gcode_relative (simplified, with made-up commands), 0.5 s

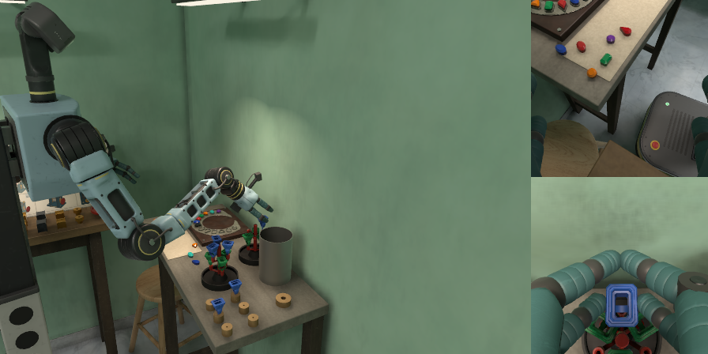R 608 -252 158, 73 -10 -68, -14 -99 0, 0, tips 19 -6 131, 19 8 131, -19 21 130, -19 -18 131. L 312 283 156, 27 -76 -59, -93 -37 5, 112, tips 19 66 131, 19 -66 131, -19 -66 131, -19 66 131. Base. Camera -127 -1200 741, 57 74 -36, 80 -61 2

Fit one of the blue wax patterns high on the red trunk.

T1 G91 G1 X0.2 Y0.0 Z-5.5
